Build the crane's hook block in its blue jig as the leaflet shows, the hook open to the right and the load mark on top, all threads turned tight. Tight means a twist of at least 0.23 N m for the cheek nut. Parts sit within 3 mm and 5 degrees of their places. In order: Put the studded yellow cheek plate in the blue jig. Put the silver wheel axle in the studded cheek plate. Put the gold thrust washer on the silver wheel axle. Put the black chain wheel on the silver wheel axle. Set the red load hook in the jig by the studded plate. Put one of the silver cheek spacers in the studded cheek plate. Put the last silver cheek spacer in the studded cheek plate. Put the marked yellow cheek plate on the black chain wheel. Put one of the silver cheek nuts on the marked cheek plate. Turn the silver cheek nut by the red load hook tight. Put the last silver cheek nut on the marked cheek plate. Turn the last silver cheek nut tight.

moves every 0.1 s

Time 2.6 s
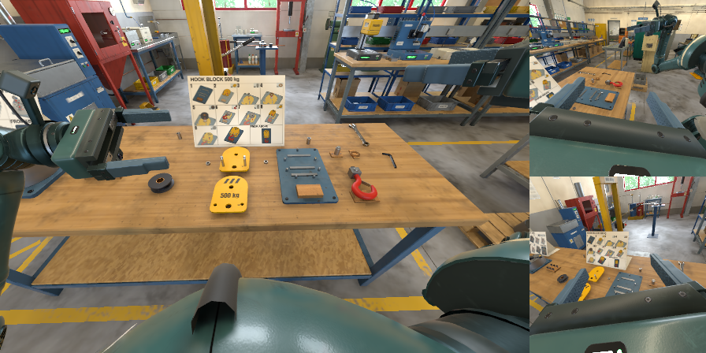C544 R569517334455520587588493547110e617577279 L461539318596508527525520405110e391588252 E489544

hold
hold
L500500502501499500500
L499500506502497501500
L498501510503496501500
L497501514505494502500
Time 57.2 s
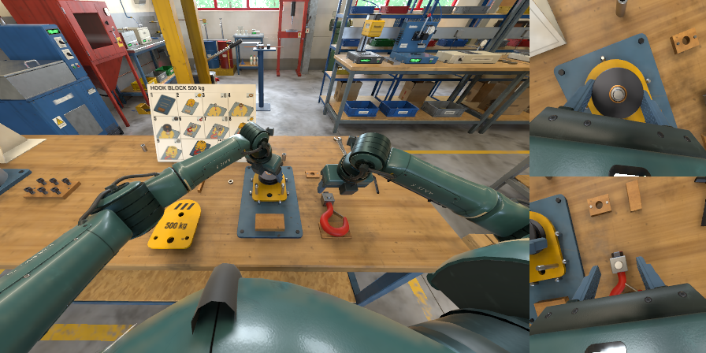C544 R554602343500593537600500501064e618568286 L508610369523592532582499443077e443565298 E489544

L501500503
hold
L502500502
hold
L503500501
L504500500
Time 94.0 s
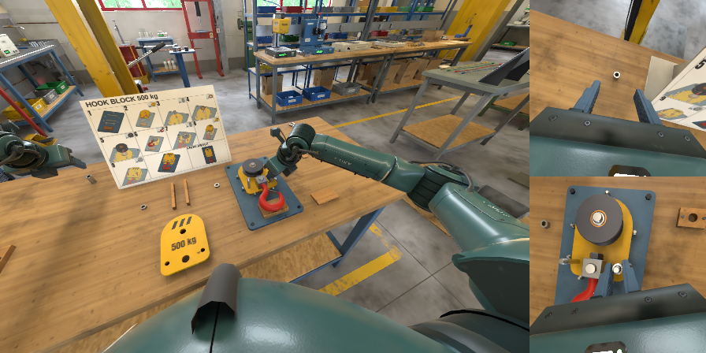C544 R508608365469589532573501569017e591566312 L349591357470577556589501547060e375557252 E489544

hold
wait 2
E503500
E521499
E550499
E578498
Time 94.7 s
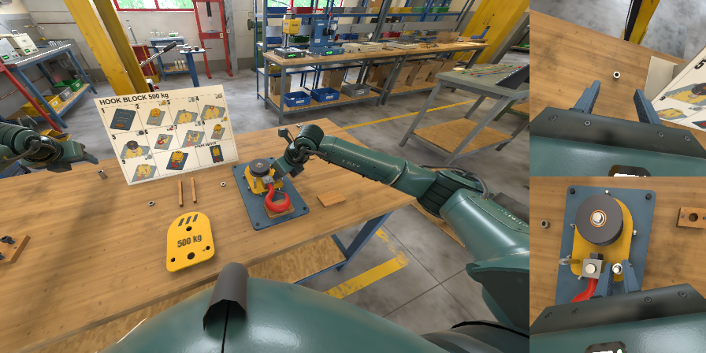C544 R518608364471589534578501563017e596566305 L359591369474577559592501540060e377557262 E493544

E590498
E580498
E552499
hold
hold
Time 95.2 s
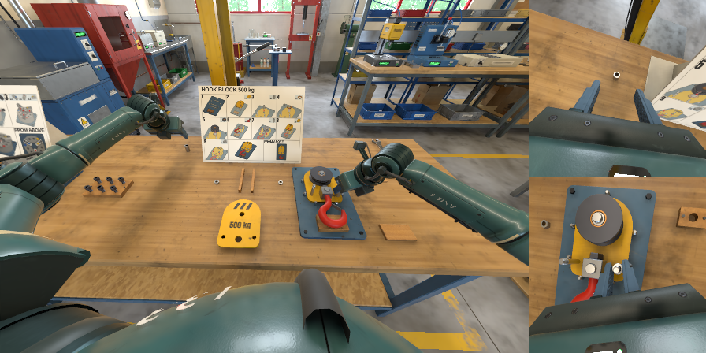C543 R564609350485589542595501531017e617566267 L417591410496577564600501505060e396557304 E514543

hold
hold
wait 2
R500501500500500500510
R500501500500500500509
hold
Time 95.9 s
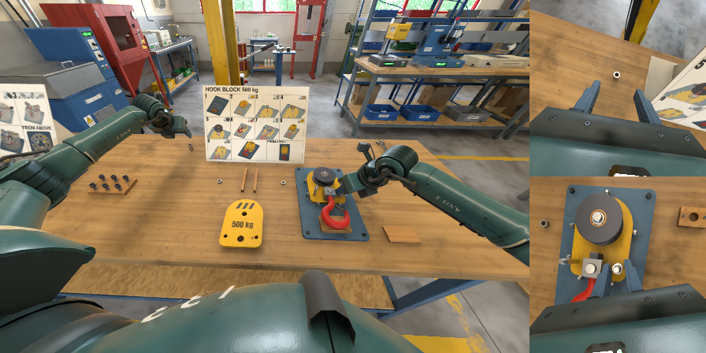C543 R565609349486589542595501530026e617566265 L419591411497577564600501504060e397557305 E514543

hold
R500497500 L500500502
R500488500 L499500511
R500478499 L499502520501499500500
R499469497499497500500 L498512526503499500500
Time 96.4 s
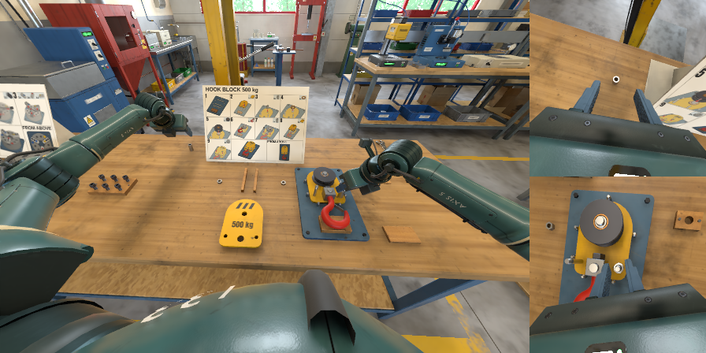C543 R565604349486589543595501530026e617565266 L419591416497576564600501504060e400557308 E514543

R498467491498494499514 L498522525503499500500
R494473473498489498500 L498522516503499500500
R491483455498485498500 L499516507
R490492446497484498500 L499510501501499500500
R489498444497485498500 L500506500
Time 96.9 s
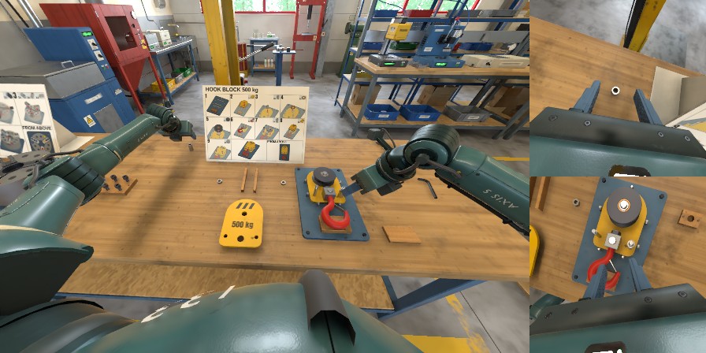C543 R562592333480591536587499549040e623559260 L418600423496574567600500506060e407561312 E514543

R489501445497487498500 L500504500
R490501449498488499500 L500502500
R492501460498491499500
R494502473498494499500
R497501487
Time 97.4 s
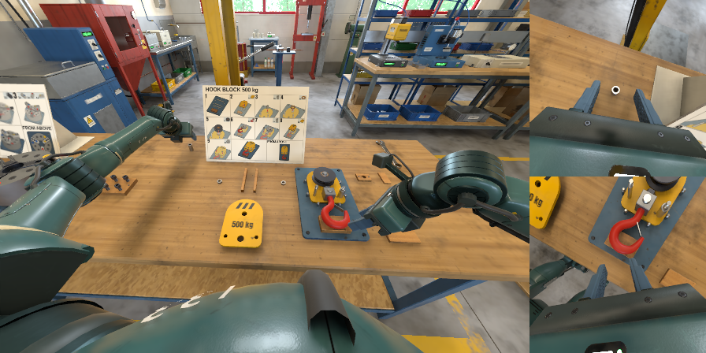C543 R557592310477593529576499564040e629558250 L418601423496574567600500506060e407561312 E514543

hold
hold
L500501500501500500476
L500507503
L499514507500499500500
